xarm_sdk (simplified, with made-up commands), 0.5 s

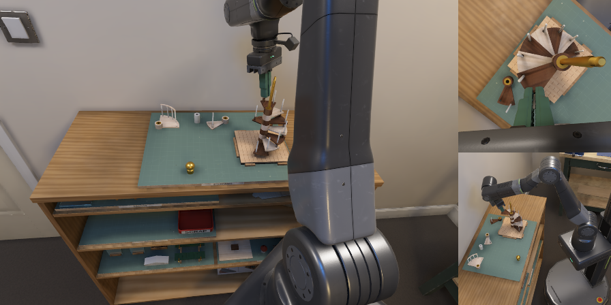R 454 -345 1039, -22 -1 -97, -9 100 1, 3. Base. Camera 75 242 1409, 48 -57 -67, -72 -69 7
arm.set_servo_cartesian([454.2, -344.8, 1038.7, 179.7, -12.9, -174.9])
arm.set_gripper_position(20)
base.move(0.0, 0.0, 0.0)

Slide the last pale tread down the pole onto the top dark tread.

arm.set_servo_cartesian([453.8, -345.3, 1038.6, 179.6, -12.8, -174.9])
arm.set_gripper_position(151)
base.move(-0.2, 0.1, 0.0)
